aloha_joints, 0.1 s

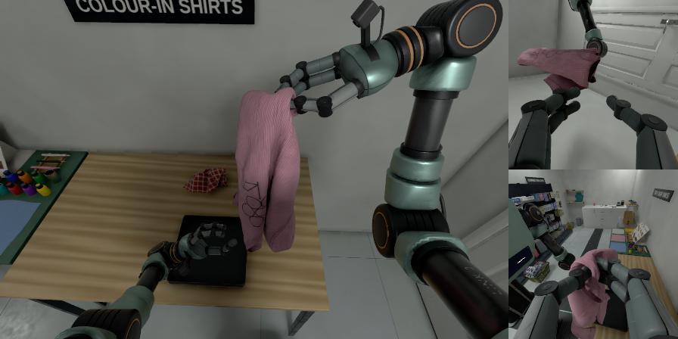R joints 49 6 108 98 -111 65, 441 -51 1503, -19 92 -35, 98 20 0, 0, tips 0 -8 143, 12 9 145, -12 9 145. L joints 15 4 38 119 -110 -111, 421 75 1096, 2 -86 51, -18 -51 -84, 38, tips 0 28 146, 12 -27 147, -12 -27 147. Torso joints 945. Base. Head 0 49. Camera 133 0 1703, 66 0 -75, 0 -100 0
[0.261, 0.066, 0.655, 2.074, -1.916, -1.943, 0.30, 0.000, 0.028, 0.146, 0.012, -0.027, 0.147, -0.012, -0.027, 0.147, 0.852, 0.112, 1.889, 1.716, -1.938, 1.131, 0.00, 0.000, -0.008, 0.143, 0.012, 0.009, 0.145, -0.012, 0.009, 0.145, 0.945, 0.000, 0.000, 0.000, -0.001, 0.851]

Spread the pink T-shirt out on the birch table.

[0.259, 0.049, 0.626, 2.093, -1.930, -2.060, 0.30, 0.000, 0.029, 0.146, 0.012, -0.026, 0.147, -0.012, -0.026, 0.147, 0.860, 0.109, 1.881, 1.717, -1.940, 1.141, 0.00, 0.000, 0.013, 0.131, 0.012, -0.007, 0.137, -0.012, -0.007, 0.137, 0.945, 0.000, 0.000, 0.000, -0.001, 0.852]
